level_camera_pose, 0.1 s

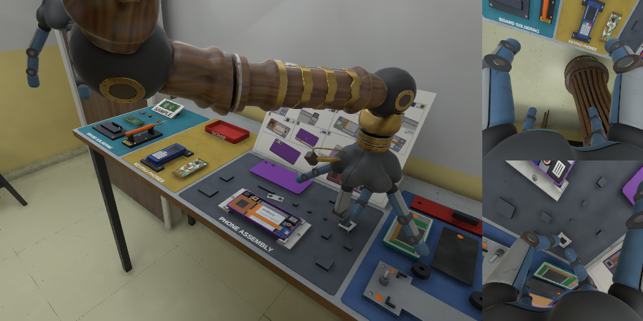R 260 431 477, 2 100 2, 75 -3 66, 21, tips 0 -20 178, 146 0 158, 0 21 178, -145 0 159. L -353 200 675, 0 100 0, 93 0 36, 195, tips 0 110 179, 110 0 179, 0 -110 179, -110 0 179. Camera 469, 2 53 85, 100 -3 0
R565608369502600502575497566021t500500500i500500500m500500500r500500500 L412550419500600500593500536195t500500500i500500500m500500500r500500500

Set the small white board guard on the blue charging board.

R565610369502600502575497566022t500499500r499500499
